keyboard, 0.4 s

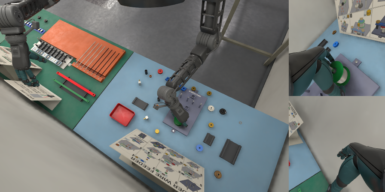R -507 563 380, 0 100 0, -6 0 -100, 96, tips 15 -12 123, 21 106 124, 4 106 125, -13 107 122. L 108 938 254, 7 100 3, -67 3 74, 44, tips 15 -6 119, 15 -88 120, 6 -44 67, -10 -41 61. Base. Camera 974, -9 91 40, 100 10 0

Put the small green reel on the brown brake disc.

L> r18 thumb 1 -2 0 index 0 1 -1 middle 0 0 8 ring 0 0 2
